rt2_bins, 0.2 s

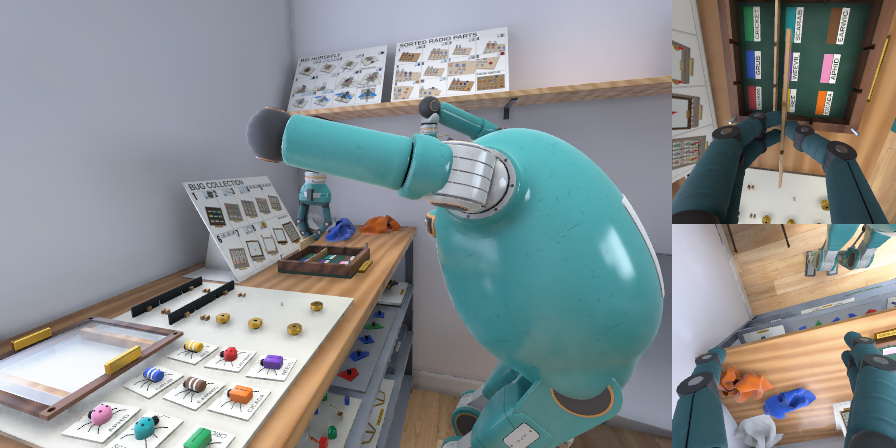R 291 -358 246, 0 0 -100, 0 100 0, 126, tips 0 -75 146, 12 74 147, -12 74 147. L 486 75 108, 10 -1 -99, -98 -20 -10, 0, tips 0 8 145, 12 -8 146, -12 -8 146. Base. Camera -43 822 299, 51 -84 -17, -86 -52 -3

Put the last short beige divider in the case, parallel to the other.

0 128 128 128 128 128 128 0 128 128 128 128 128 128 128 128 128 115 96 122 128 128 128 255 128 128 128 128 128 128 128 128 128 128 128 128
